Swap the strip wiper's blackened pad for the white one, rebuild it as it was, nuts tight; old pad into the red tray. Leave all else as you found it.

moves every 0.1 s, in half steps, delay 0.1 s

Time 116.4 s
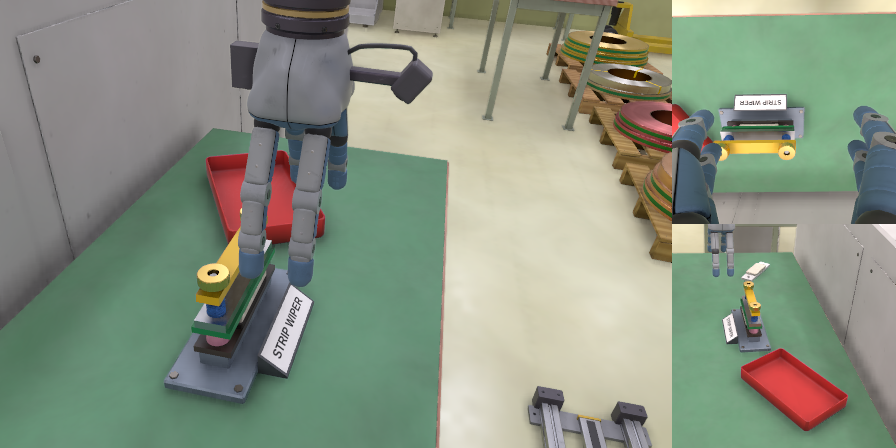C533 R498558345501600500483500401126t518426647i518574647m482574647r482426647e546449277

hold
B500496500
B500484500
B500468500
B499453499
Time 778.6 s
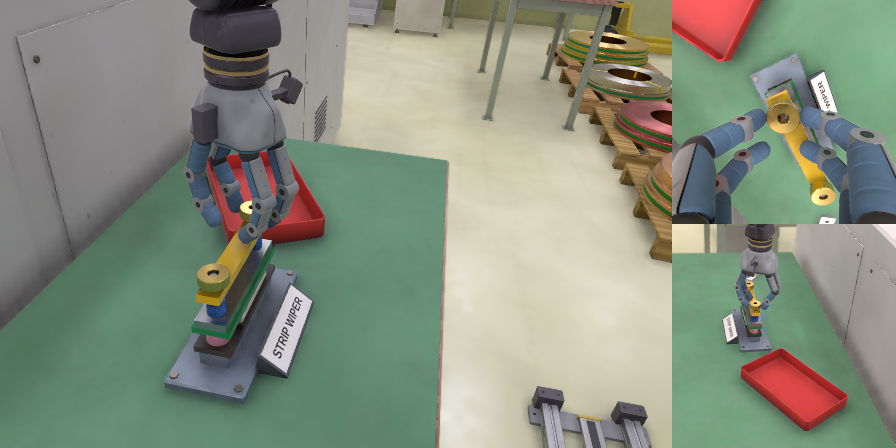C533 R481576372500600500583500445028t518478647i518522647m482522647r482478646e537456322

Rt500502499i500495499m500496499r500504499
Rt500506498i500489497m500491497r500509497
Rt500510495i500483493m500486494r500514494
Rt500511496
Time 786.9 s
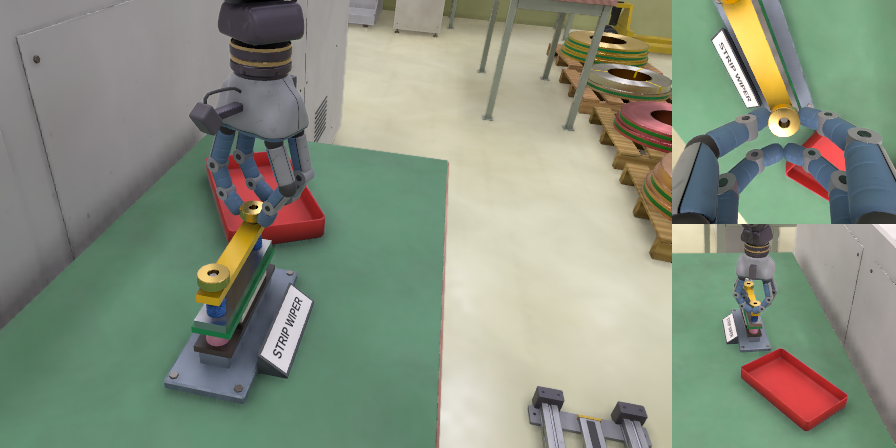C533 R485576379500600500407500536023t519480647i518520647m482506642r482492642e538457325

R487500506502396500500t499507497i500491497m500505501r500496501
R484500502500396502500t499505498i500494498m500506502r500494502
R484498498500396502500m500506502r500494502
R485500492500396500500t499507498i501491497m500501500r500499500
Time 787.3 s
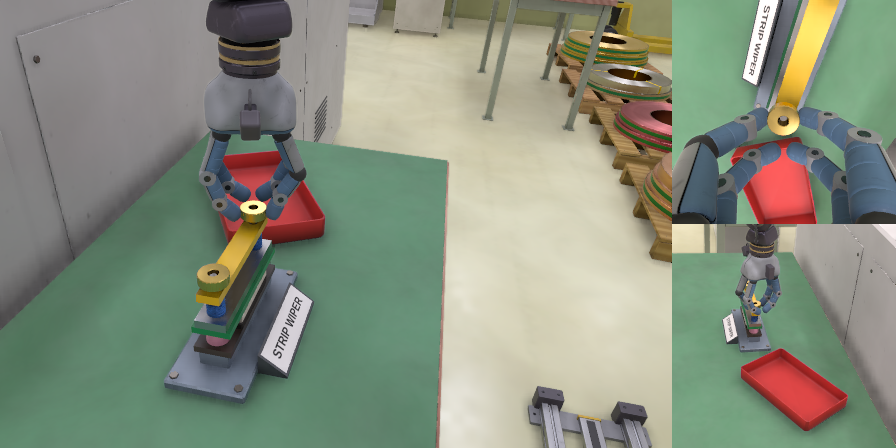C533 R482576380500600500406500466025t519480647i518521647m482512644r482487644e536458326

R485500492502396500500t499511496i501485495m500494497r500506497
R489500489502398500500t500514495i501483494m500490496r500510496
R492498487502398502500
R492498487500398502500r500504499
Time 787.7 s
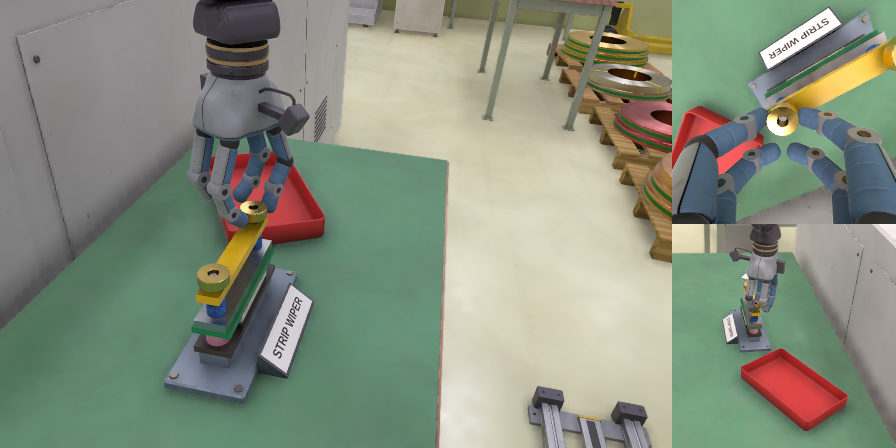C533 R480576378501600500444500417024t519480647i518519646m482508642r482490642e535458325

R494500485500396500500t499512496i501485495m500499500r500501500
R500500484500396500500t499511496i501486495m500501500r500499500
R498498484502400502500t498510497i501488496m500502501r500498501
R502500486502414500500t498509497i501489496m500503501r500497501
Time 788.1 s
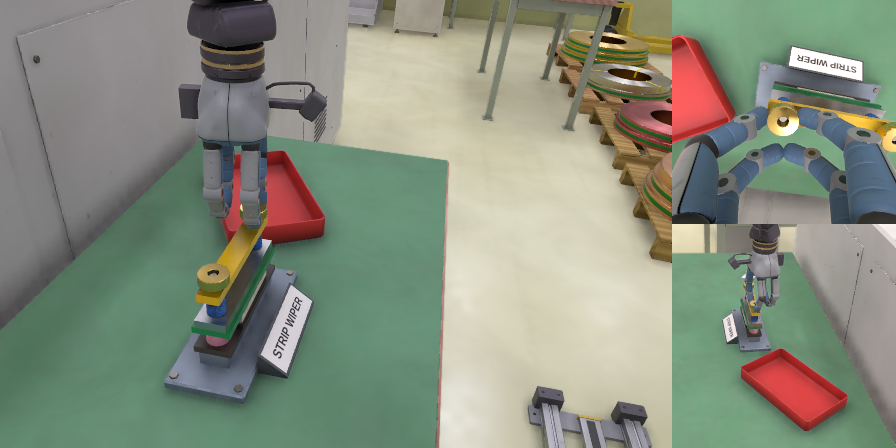C533 R479576375500600500521500402024t520480647i518520646m482507642r482492642e536457323

R505500489500432500500i501489497
R503500494500460500500i501490497r500498501
Rt500509497i501490497
Rt500510497i501489497
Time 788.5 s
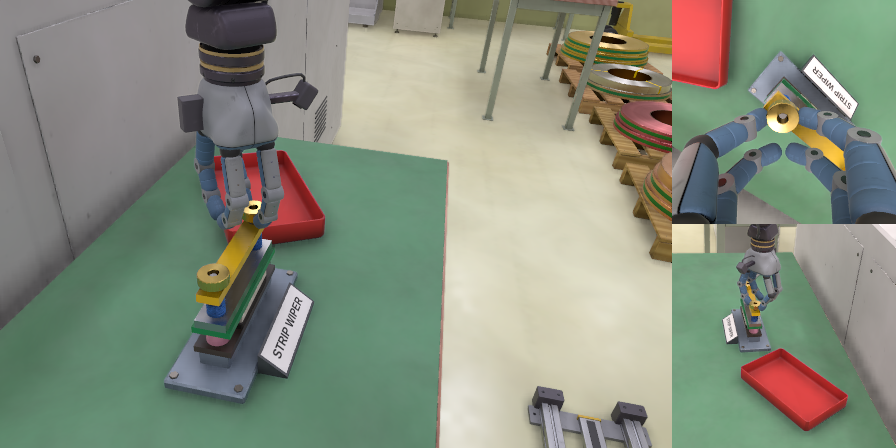C533 R480576373500600500558500418024t518479647i518520646m482509643r482489643e536457322

Ri501489497r500501500
Rt500508498i501492498
R500500500500506500500t500503499i500497499r500501500
R498500502500514500500t500499500i500501500r500499500
R498500504498528500500m500501500r500498500
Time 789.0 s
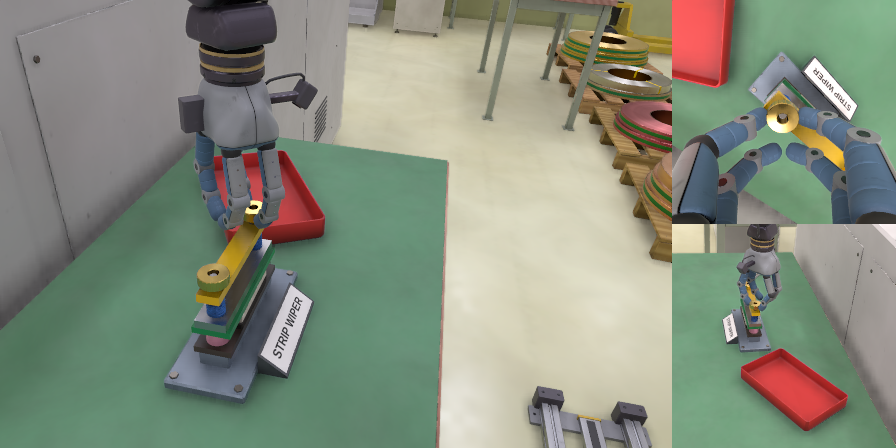C533 R480576373500600500556500417025t519479647i518520647m482509643r482490643e536457322

R497500506498544500500t500499500i500501500m500502500
R497500510500574500500i500501500r500498500
R498500514500598500500t500497499i500503499m500504500r500496500
R500500518500612500500t500494499i500506500m500511502r500490502
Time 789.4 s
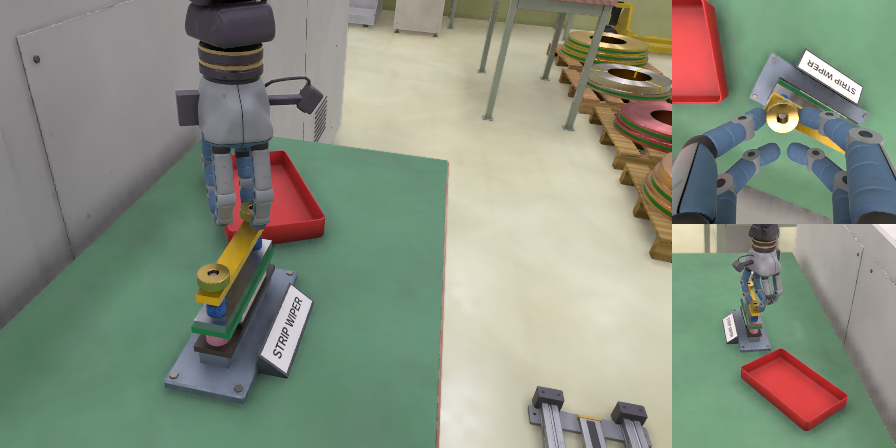C533 R479576374500600500528500404029t519477647i518522647m482510643r482488643e536457323

R502500518498616500500t500493500i500506500m500514503r500487503
R506502515498616500500t500497500m500513503r500488502
R510502515498616500500m500509502r500492501
R512500513500616498500r500496501
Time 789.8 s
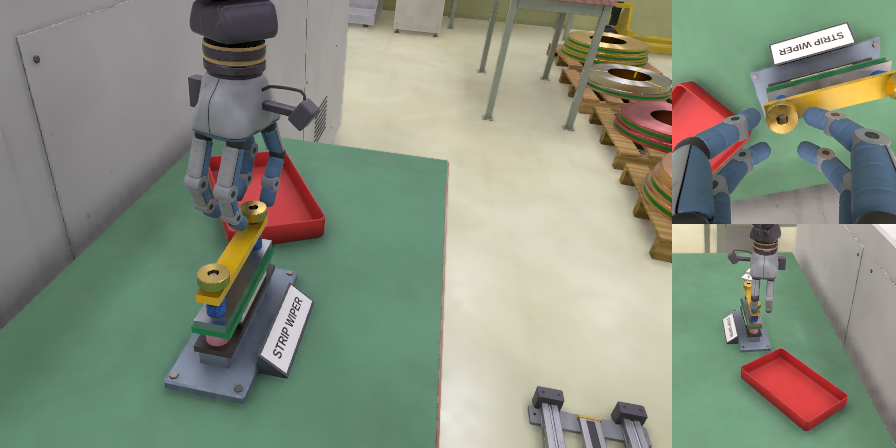C533 R480576378500600500442500418040t519471647i518527647m482524646r482475646e536458325

R515500510500616498500r500498501
R517500506498616500500
R517500504498616500500m500501500
R516500500500616500500
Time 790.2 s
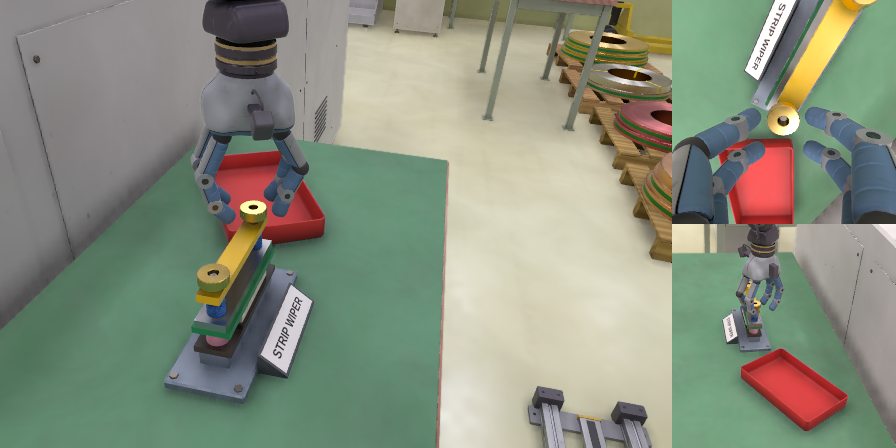C533 R483576380500600500401500486040t519471647i518528647m482527646r482472647e537458326

R518500496500616500500
R517500492500616500500
R515500490498616500500
R511500489498616500500
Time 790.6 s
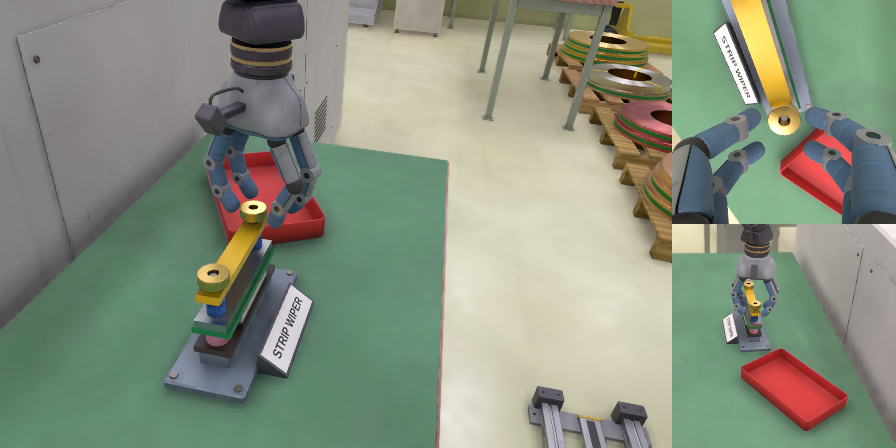C533 R486576379500600500422500562040t519471647i518528647m482528646r482472647e539456324

R508500485498616500500
R504502483498616498500
R502500482500616498500
R500500482500616500500
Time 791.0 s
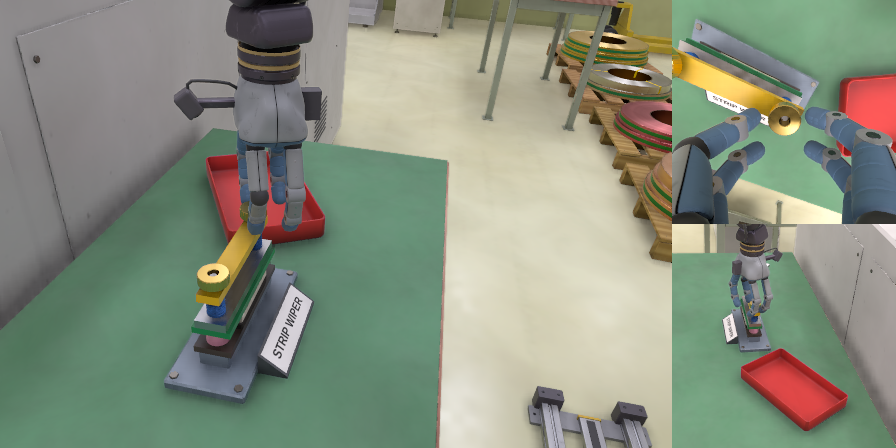C533 R488576376500600500491500600040t519471647i518528647m482528646r482472647e540455323

R496500482500616500500
R492500485498616500500
R488500487498616500500
R487500489500616500500
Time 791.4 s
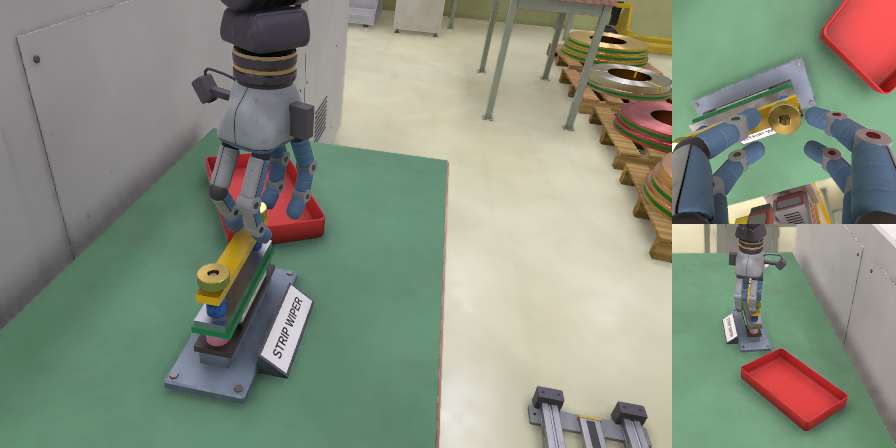C533 R487576373500600500566500575040t519471647i518528647m482528646r482472647e540455321

R483500492500616500500
R483500496498616500500
R484500498498616500500
R482502502498616498500
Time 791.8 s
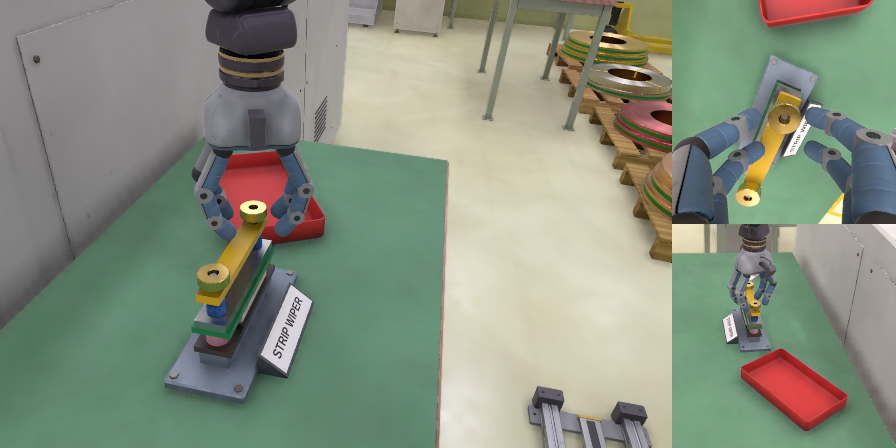C533 R483576371500600500600500503040t519471647i518528647m482528646r482472647e538455321

R484500504500608498500
R490500503500570500500
R496500500500530500500
hold
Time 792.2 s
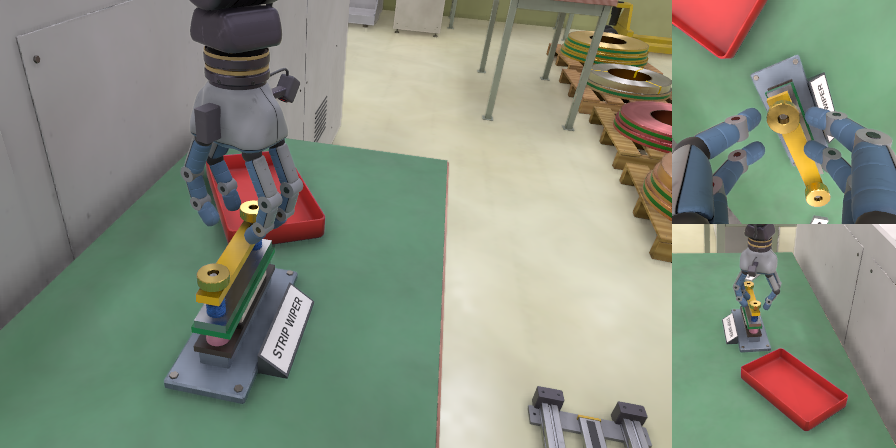C533 R481576372500600500584500445040t519471647i518528647m482528646r482472647e537456321

R500500500500500500500
Rt500502500i500498500m500499500r500502500
Rt500505500i500495500m500495500r500505500
Rt500509500m500492500r500505500
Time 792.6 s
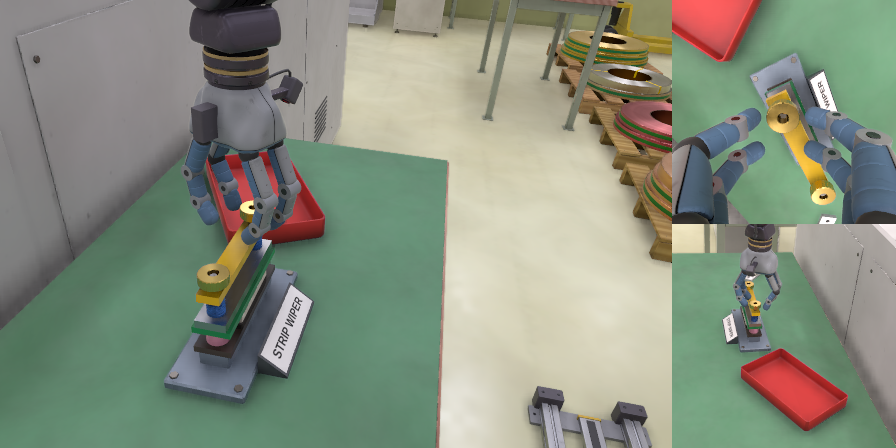C533 R481576372500600500583500444040t519472647i518528647m482528646r482472647e537456321

Rt500505500i500495500m500496500r500505500
Rt500505500i500495500m500496500r500505500
Rt499500500i500495500m500496500r500505500
Rt500505499i500495499m500495499r500505499
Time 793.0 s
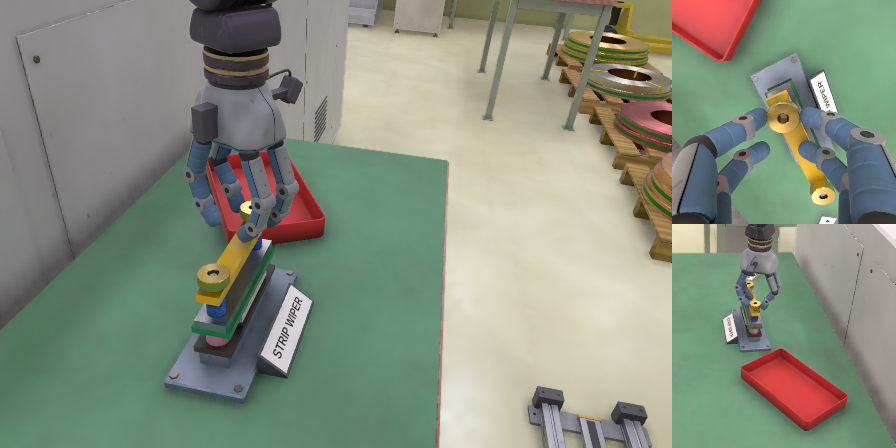C533 R481576372500600500583500444027t519478647i518522647m482521646r482479647e537456321

Rt500509497i500489496m500490497r500510496
Rt500513495i500484494m500486494r500514494
Rm500488495
R500500500500498500500t500514495i500483494m500491497r500508497
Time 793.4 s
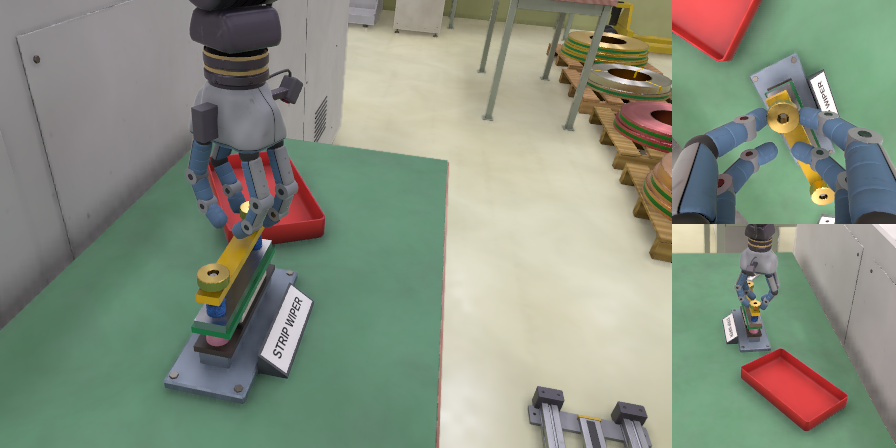C533 R481576372500600500583500445024t519480646i518520646m482510643r482490643e537456322

R502500500500490500500t500513496m500496499
R504500500500478500500
R506500497500460500500r500502500
R510500497500440500500t500511496i500485495m500499500r500501500
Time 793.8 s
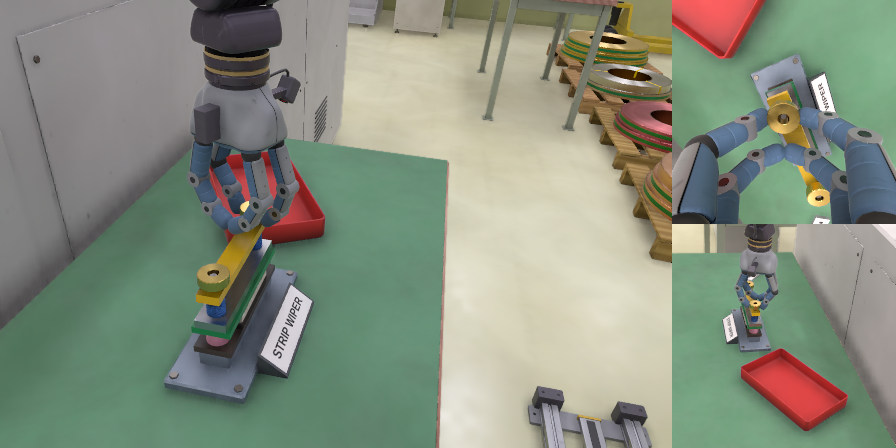C533 R481576372500600500589500454024t519480647i518520646m482506642r482493642e537456321

R514500496500414500500t500510497i500487496m500501501r500499501
R516500498502394500500t499509497i500489496m500503501r500498501
R518500502502384500500t499508497m500503501r500497501
R519500504500380500500i500491497m500504501r500497501
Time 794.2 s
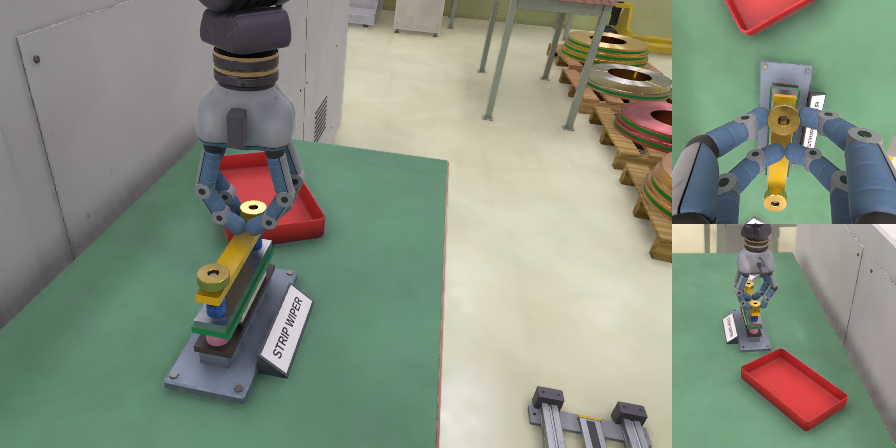C533 R483576372500600500600500504024t520480647i518520646m482508642r482492643e538455321

R515498510500380500500t499506498i500492498m500504502r500496502
R513498511500380500500t499509498i500489497m500500501r500499501
R510498515500382502500t499509497i500488496m500498499r500502499
R508500515500382502500i500486495m500496498
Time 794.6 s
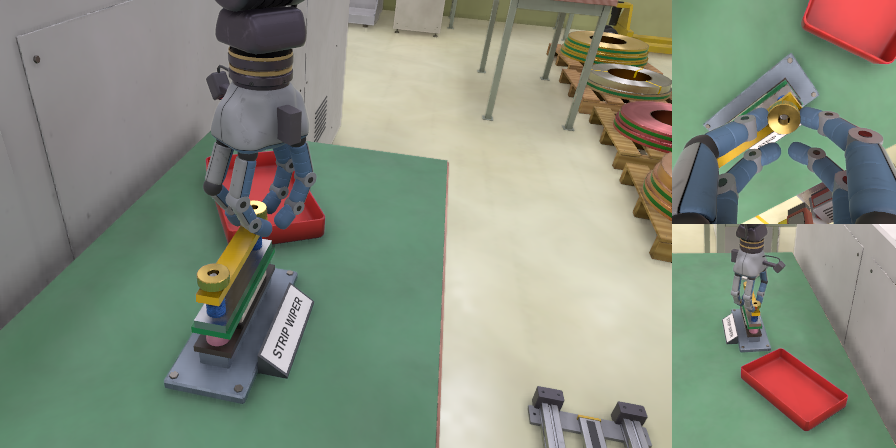C533 R487576373500600500556500583025t519480647i518521647m482511644r482489644e540455322

R504500518502382500500t500507498i500490497m500501500r500499500
R500500518502380500500t500506498i500491497m500503501r500497501
R498500516502380500500m500503501r500497501
R496500517500382500500t499506498i500492498m500502501r500498501
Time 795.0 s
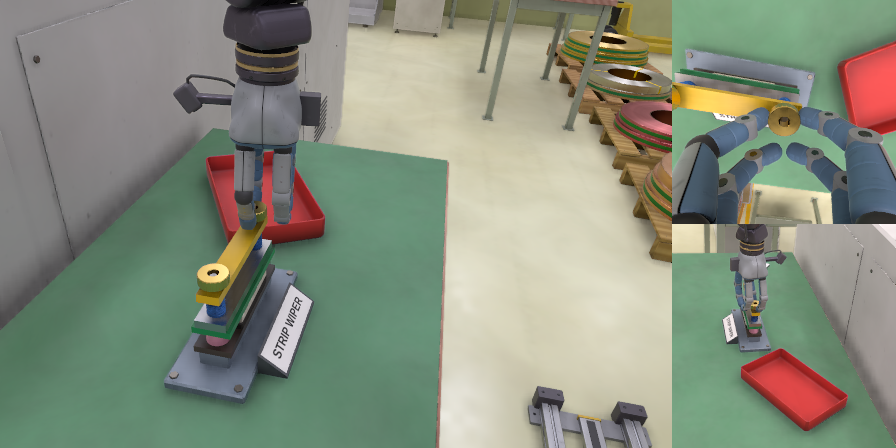C533 R488576377500600500477500597025t519480647i518521646m482511644r482489644e540456323

R490500515500382500500m500502501
R487500514500380500500t499507498i500489497m500499500r500501500
R483500508502380502500t500505499i500493498m500502501r500498501
R483500508502380502500t500504499m500502501
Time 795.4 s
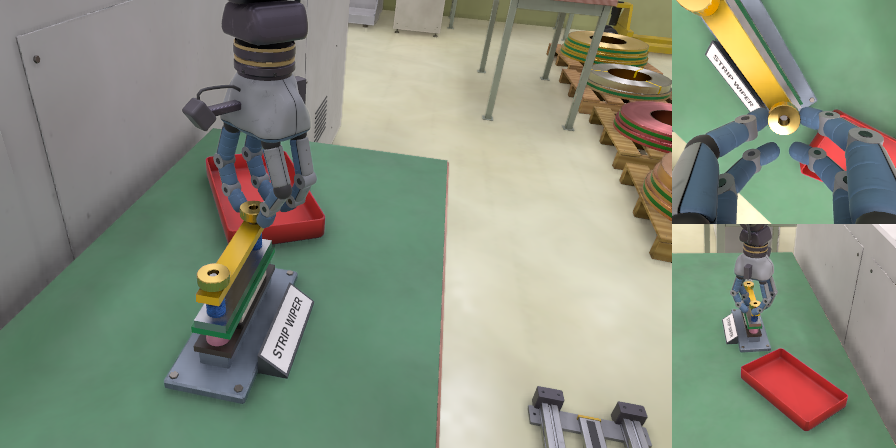C533 R485576379500600500413500549024t519480647i518521647m482512644r482488644e538457325

R482500504502382500500t500506498
R482500500502382500500t499505498i500495498m500502500r500498500
R481498496502382500500i500495499
R483500492500382500500
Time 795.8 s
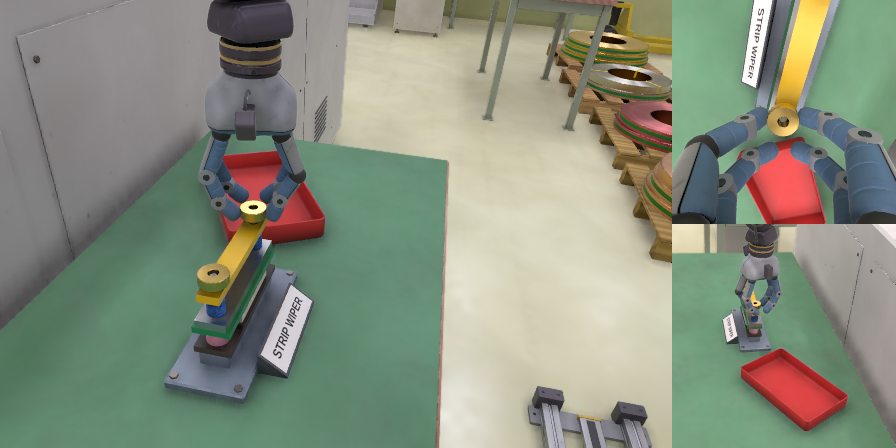C533 R482576380500600500405500470025t519479647i518521646m482514645r482486645e536458326

R485500490500382500500t499507498i500493498m500499500r500501500
R488500485500382502500t500510497i500490497m500495498r500505498
R490500483502380502500t500509497i500491497m500496499r500504499
R492500483502380502500t500510497i500490497m500496499r500504499
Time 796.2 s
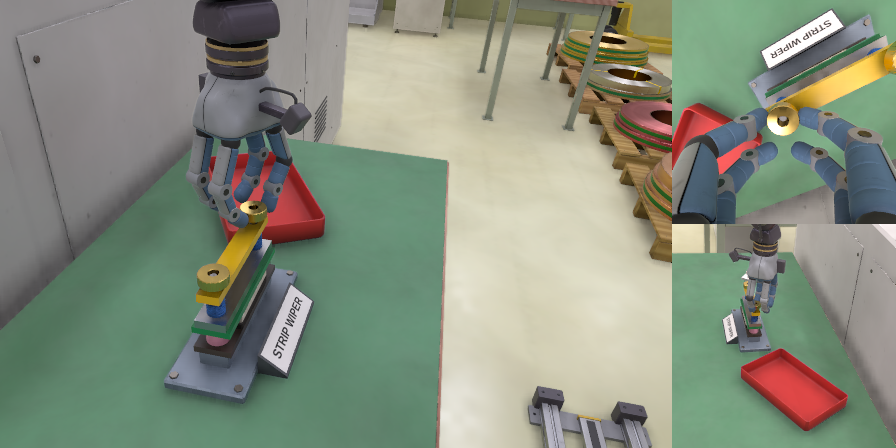C533 R480576378500600500458500409025t519479647i518520646m482512644r482487644e535458325

R498500482502382500500t499511496i500489496m500497499r500503499
R502498482500386500500i500488496m500497499r500503499
R502500484500404500500t499508497i500491497m500501500r500499500
R505500487500428500500t499507498i500493498m500504501r500496501
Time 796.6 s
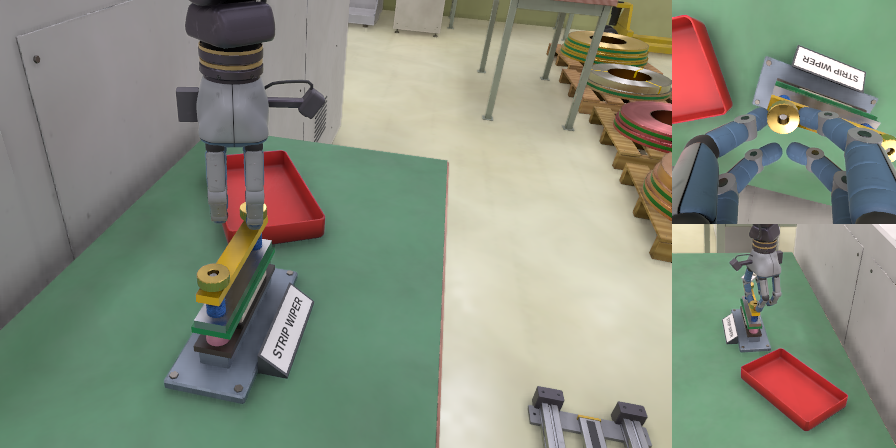C533 R479576374500600500536500407025t519480647i518520646m482509643r482491643e536457323

R501500492500460500500m500503501r500496501
Rt500505499i500496499m500505502r500495502
R500500500500498500500t500507498i500494499m500502501r500498501
Rt500509497i500492498m500499500r500502500
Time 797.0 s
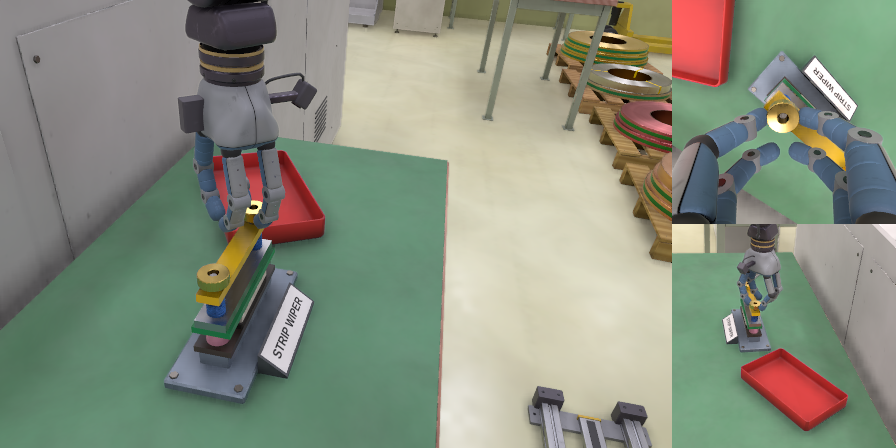C533 R480576373500600500558500419025t519479647i518520646m482513644r482486645e536457322

Rt500507498i500493498
R500500500500506500500t500502499i500497499m500499499r500501499
R500500502500514500500t500499500i500500499m500501500r500498500
R498500504500528500500t500499500i500501500m500502500
R497500506500546500500t500499500i500501500m500503501r500497501
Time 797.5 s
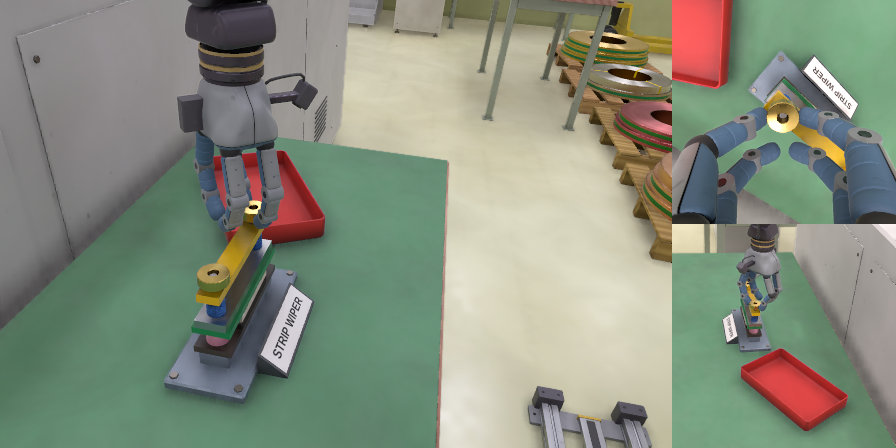C533 R479576373500600500553500415027t519478647i518521646m482513644r482487644e536457322

R497500510500572500500t500499500i500501500r500497501
R498500514498596500500t500497500i500503500m500504501r500496501
R500500516498610500500t500493500i500507500m500510501r500490501
R502500518498614500500t500495499m500511501r500489501
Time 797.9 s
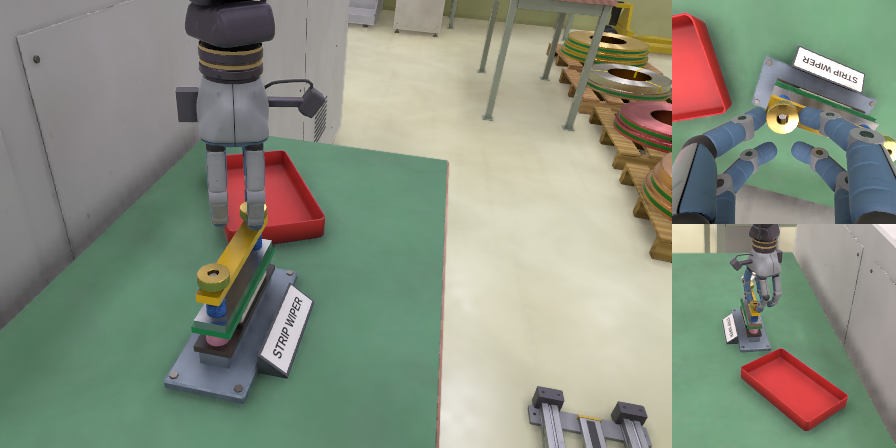C533 R479576376500600500501500400031t519476647i518523647m482516645r482484645e535458324

R506500515500614500500i500504500m500510501
R510502515500612498500r500494501
R512500513498612498500
R513500511498614500500
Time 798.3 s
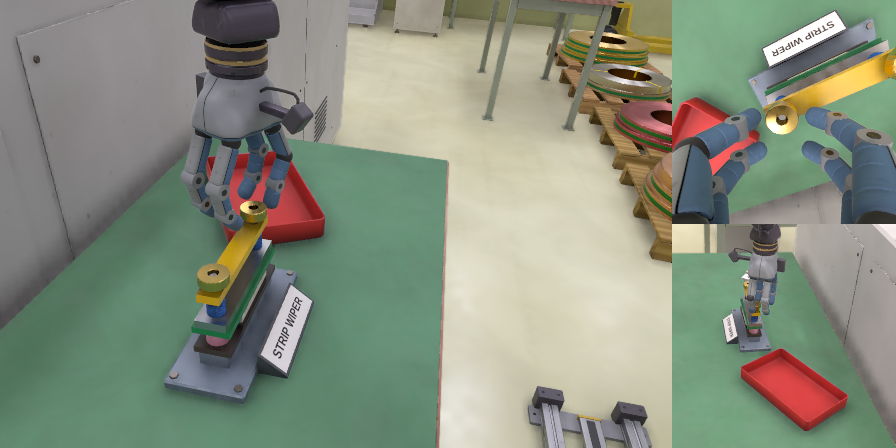C533 R480576379500600500429500429041t519472646i518528647m482526646r482473646e536458326

R515500506500614500500m500501500
R517500504500612500500
R518502502500612500500
R518500498498614500500
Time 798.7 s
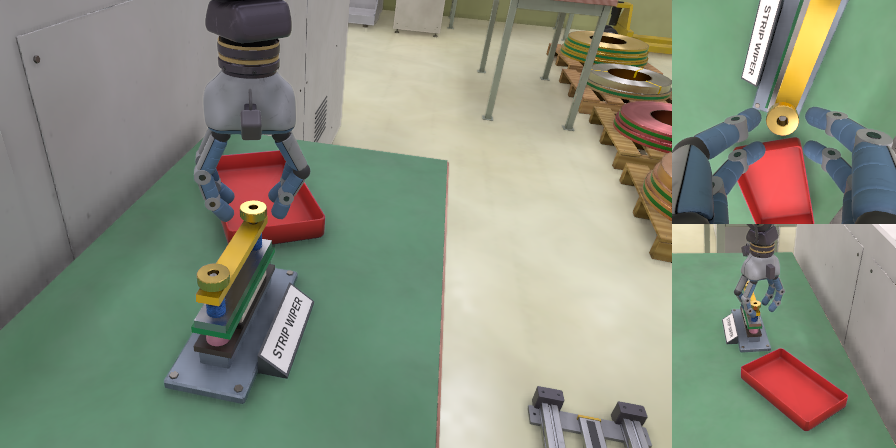C533 R483576380500600500400500501041t519472646i518528647m482527646r482472647e538458326

R515500494498614500500
R513500490498612500500
R511500487500612498500
R509500487500606498500
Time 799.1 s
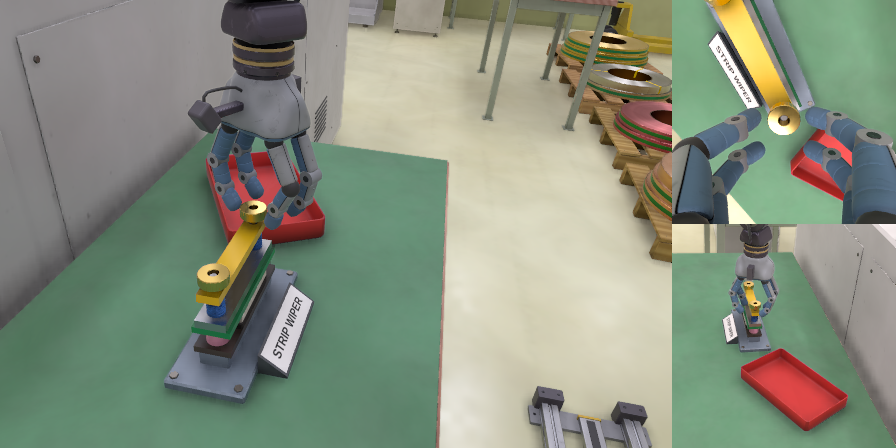C533 R486576379500600500430500572041t519472646i518528647m482527646r482472647e539456324

R507500491500570500500
hold
hold
hold
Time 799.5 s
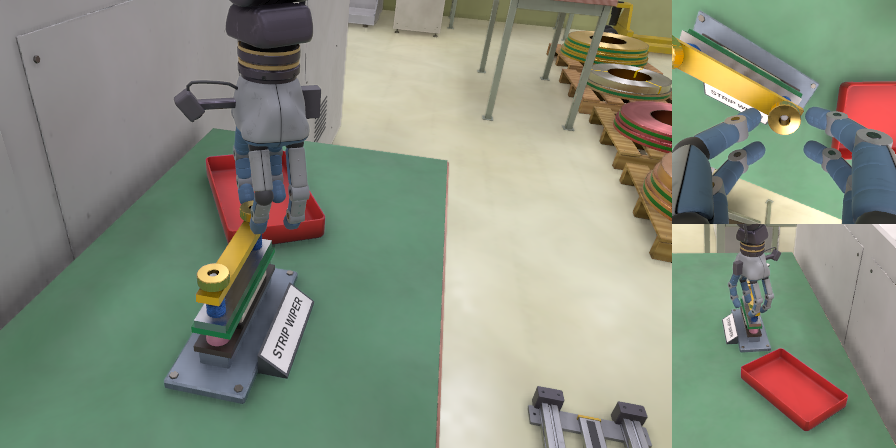C533 R488576377500600500465500594041t519472646i518528647m482527646r482472647e540456323

Rt500503500i500496500m500497500r500504500
Rt500506500i500493500m500494500r500505500
Rt500509500i500495500m500491500r500505500
Rt500504500i500495500m500496500r500505500
Rt500504500i500495500m500496500r500505500
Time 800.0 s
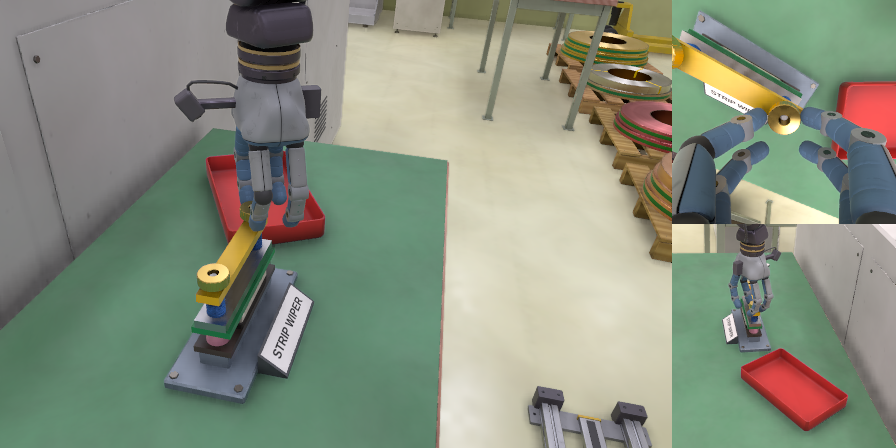C533 R488576377500600500464500593028t519479646i518523647m482521646r482477647e540456324

Ri500496499r500504499
Rt500506498i500491497m500493498r500508497
Rt500508497i500488496m500490497r500510496
R500500500500496500500i500488496m500491497
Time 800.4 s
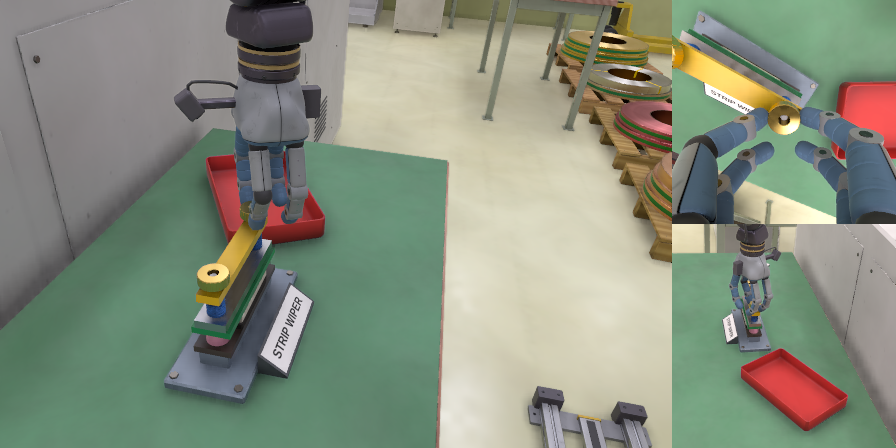C533 R487576377500600500464500593026t519480646i518521646m482515645r482485644e540456324

R498500502500486500500t499509497i500486496m500492498r500507498
R498500504500468500500
R497500506500450500500
R493498509500426500500t500509497
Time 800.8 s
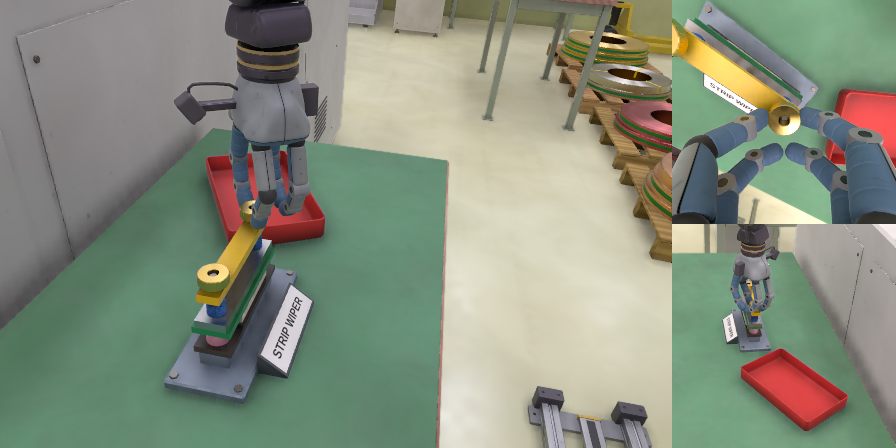C533 R487576378500600500446500584024t518480646i518521647m482508643r482492642e540456324

R489500509500404500500t500510497i500484495m500498499r500502499
R485500510502390500500t500511496i500483494m500497498r500503499
R485500508502384500500
R485498508502382500500t499509497i500486495m500499500r500501500
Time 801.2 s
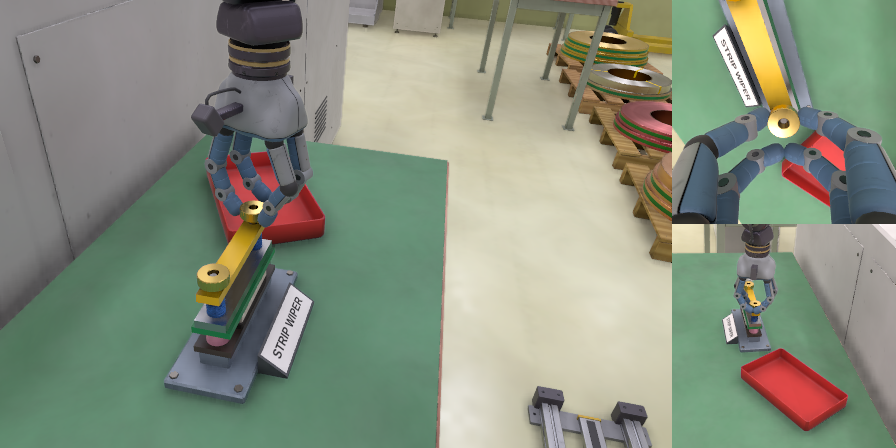C533 R485576379500600500407500538023t520481646i518520646m482507642r482493642e538457325

R485498506500382502500
R482500500500382502500t499508497i500488496m500501500r500499500
R481500496502382502500t499509497i500489496m500501500r500499500
R485500492502382500500t499508498m500502501
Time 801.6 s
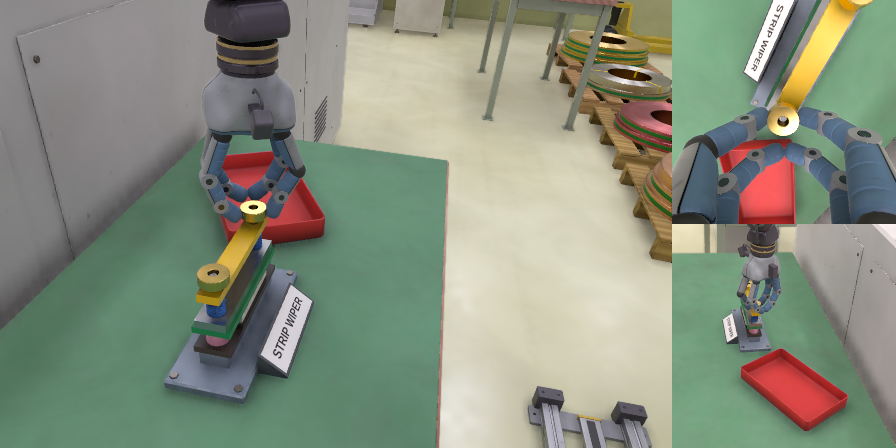C533 R481576379500600500414500449024t520480646i518519646m482507642r482492642e536458326

R485498490502382500500t499509497m500501500
R490500485502384500500
R492498485502384502500i500488496m500499499
R496500482500382502500t499511496r500501499
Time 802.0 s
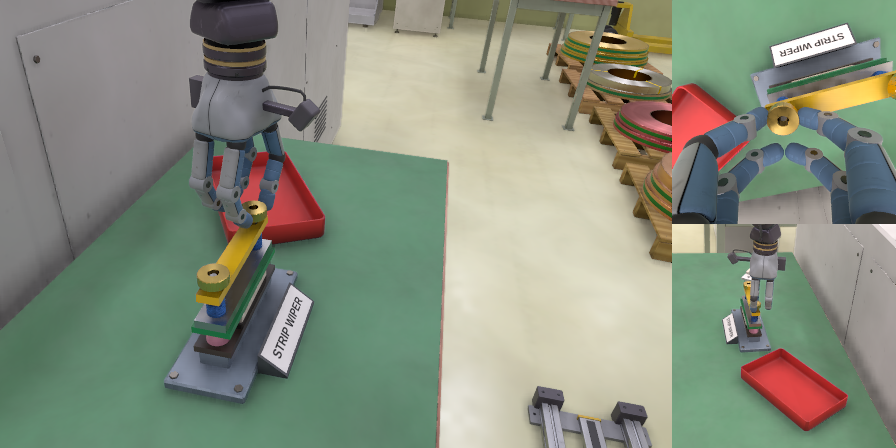C533 R479576377500600501478501402024t520480647i518520646m482508642r482492642e535458324

R500500482500382500500t499510497r500501500
R498500484500394500500t499511496i501486495m500497499r500503499
R503500488500416500500t499512496i501485495
R505500491500446500500t499512496i501485495
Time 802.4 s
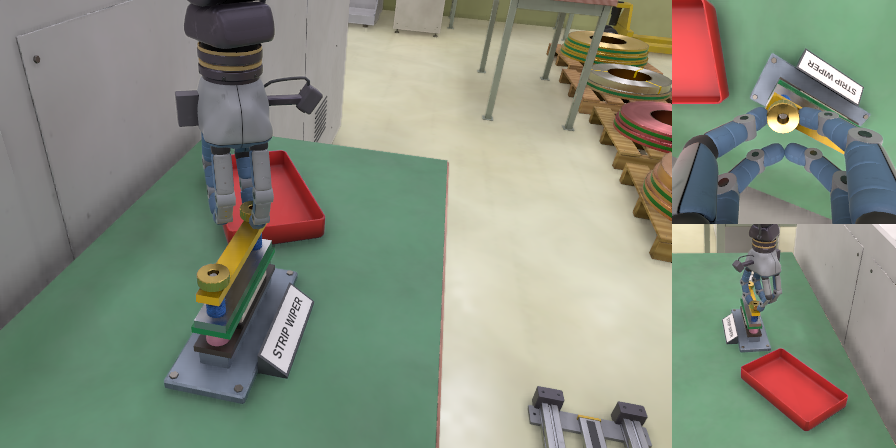C533 R479576374500600500543500410025t519479647i518520646m482507642r482493642e535457323

R504500496500474500500t499510497i501488497m500501501r500499501
Ri501488496
Ri501488496
Ri501489497
R500500500500502500500t500505499i500494499
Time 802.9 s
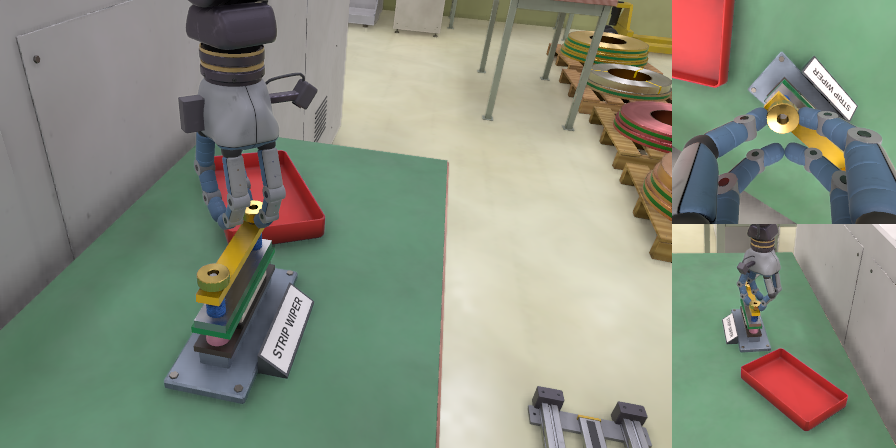C533 R480576373500600500558500418024t519479647i518520646m482508643r482492643e536457322

R498500500500508500500t501500500i500500501
R498500502500520500500t500499500i500501500
R496500504500534500500m500501500r500499500
R497500508500560500500t499499499i500501499m500502500r500498500
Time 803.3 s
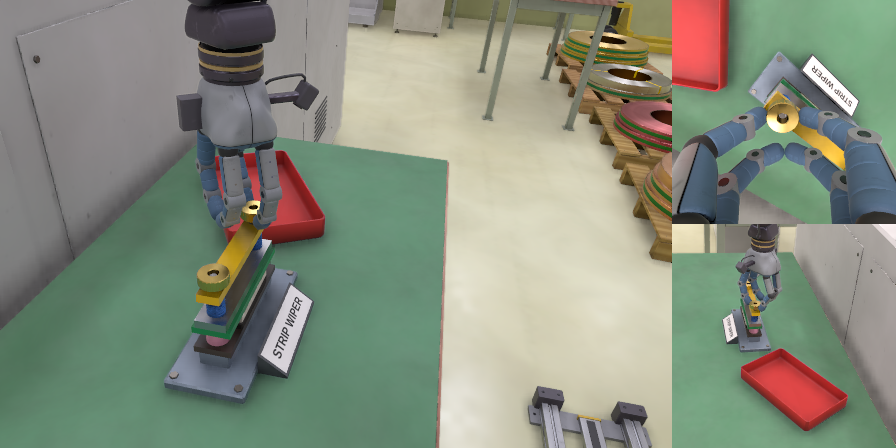C533 R479576374500600500546500411028t519478647i518521647m482508643r482492643e536457323

R497500512500588500500
R500500516500608500500t500496500i500505500m500506501r500494501
R500500518498614500500t500492500i500508500m500515502r500485502
R504500518498616500500t500494500i500506500m500516503r500485503
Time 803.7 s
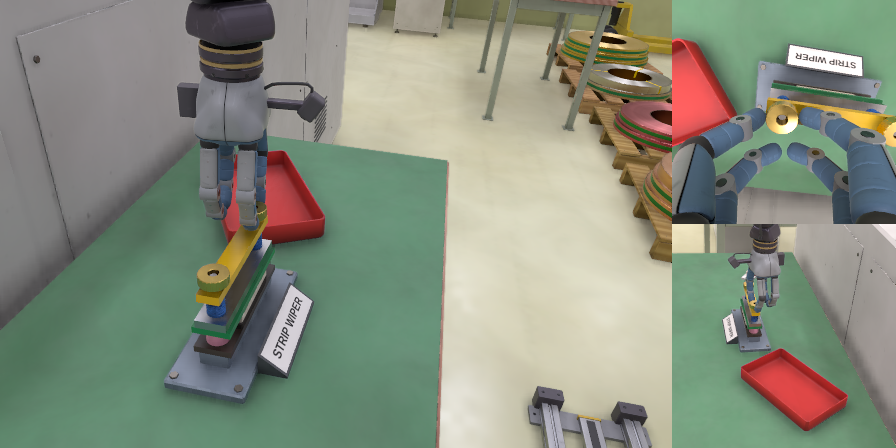C533 R479576377500600500479500402035t519474647i518525646m482514644r482486644e535458324

R508502515498616500500t500498500i500503500m500513502r500487502
R512500513500616500500m500507502
R514500513500616500500m500504501r500496501
R515500508500616500500
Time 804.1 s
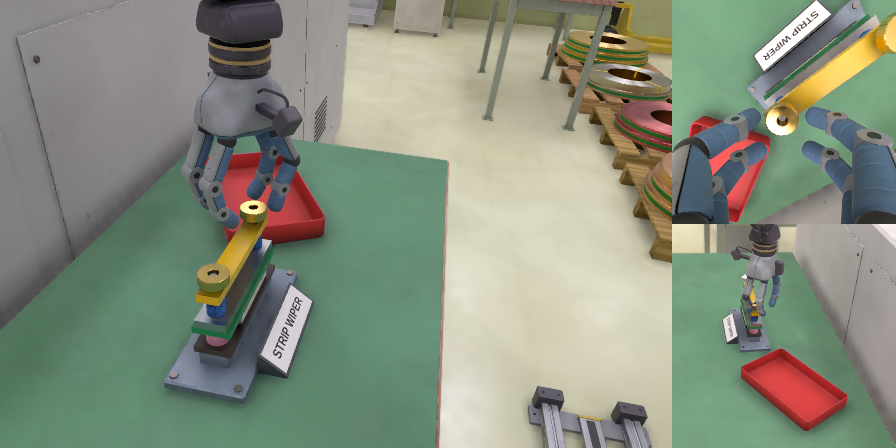C533 R481576380500600500415500448040t519471647i518528646m482527646r482474646e536458325

R517502506498616500500
R518500502498616500500r500499500
R518500498498616498500
R515500494498616498500
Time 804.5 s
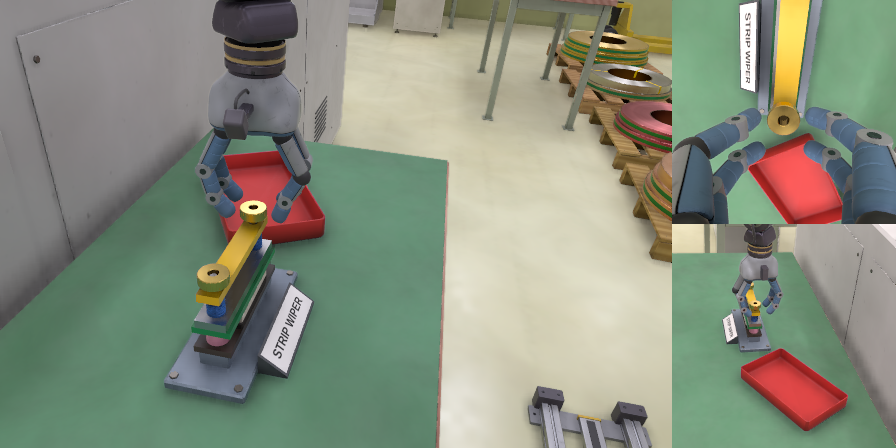C533 R485576380500600500403500526040t519472647i518528646m482528646r482472646e538457325

R515500492500616500500
R513500488500616500500
R510500485500616500500
R506502483498616500500
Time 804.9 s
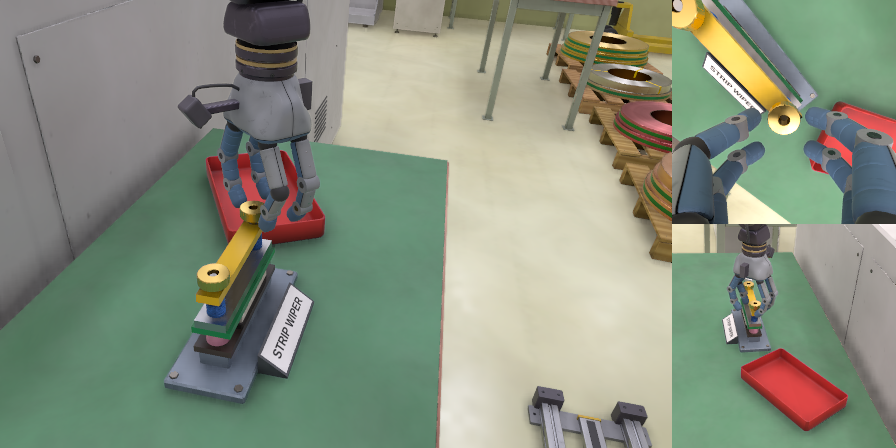C533 R487576378500600500453500588040t519472647i518528646m482528646r482472646e540456324

R504500483498616500500
R500500484498616500500
R498500482500616498500
R494500483500616498500
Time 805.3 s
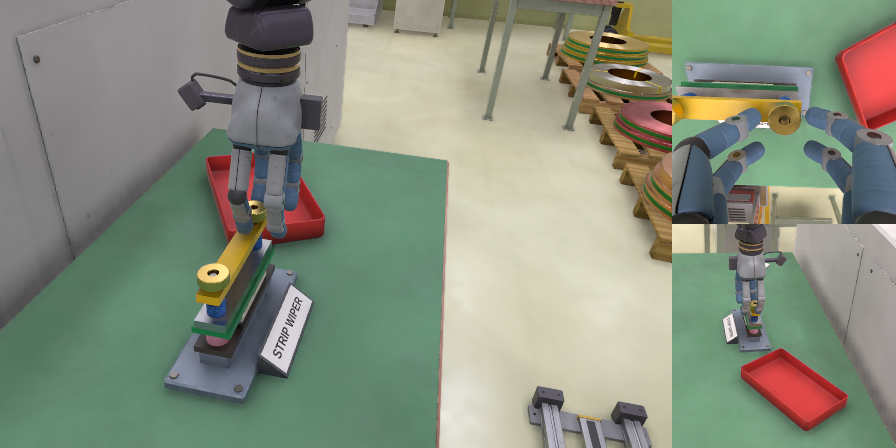C533 R488576374500600500531500595040t519472647i518528646m482528646r482472646e540455322

R490500485498616500500
R486500487498616500500
R485500492500616500500
R483500494500616500500
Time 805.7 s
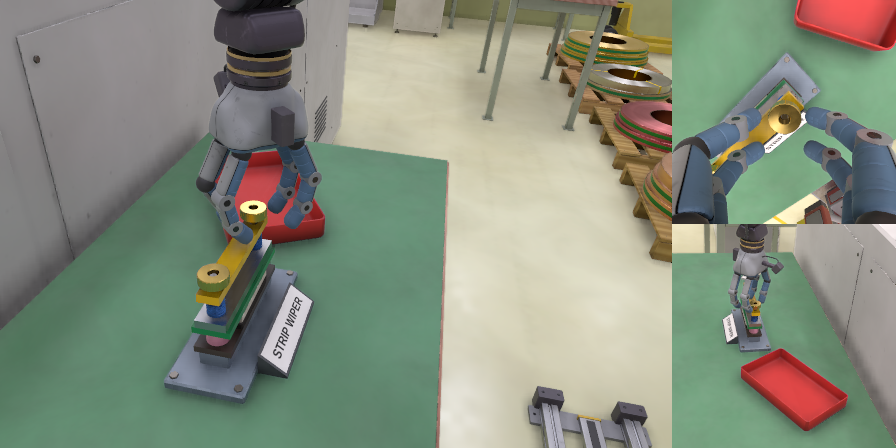C533 R485576372500600500591500543040t519472647i518528646m482528646r482472646e539455321

R484500498500616500500
R482500500498616500500
R482500502498616500500
R486500504498592500500
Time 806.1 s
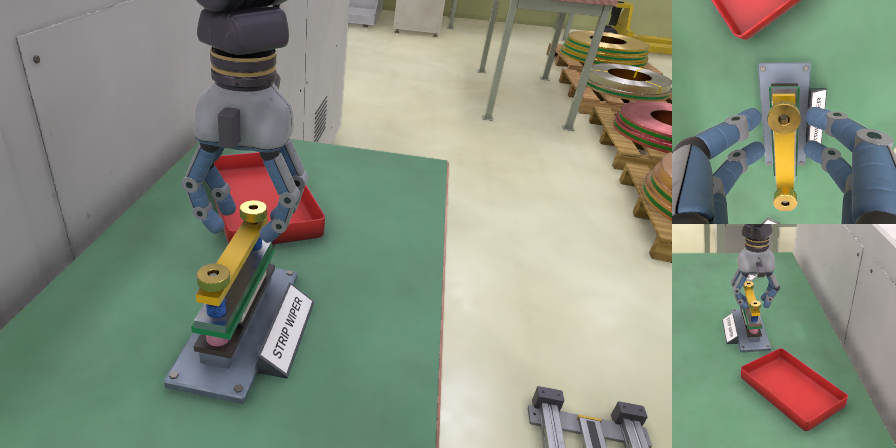C533 R482576372500600500593500463040t519472647i518528646m482528646r482472646e537456321

R494502503500548500500
hold
R500500500
hold
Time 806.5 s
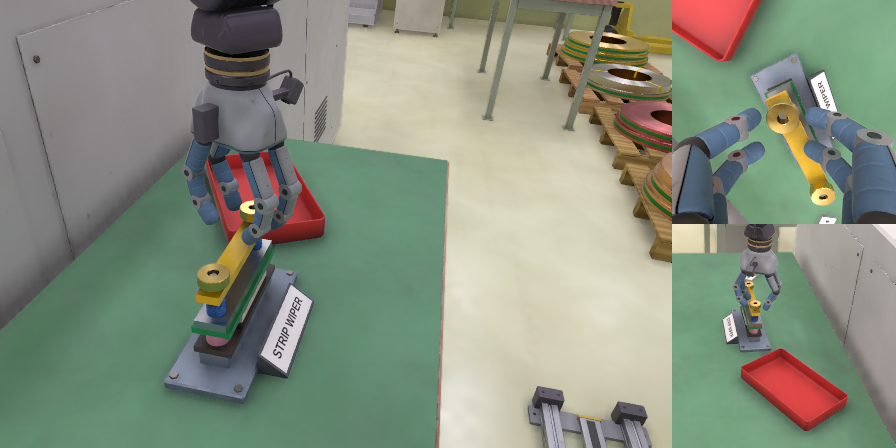C533 R481576372500600500583501445040t519472647i518528646m482528646r482472646e537456321

Rt500504500i500497500m500497500r500503500
Rt500507500i500493500m500495500r500507500
Rt500505500i500490500r500510500
Rt500505500i500495500m500495500r500505500
Rt500505500i500495500m500495500r500505500
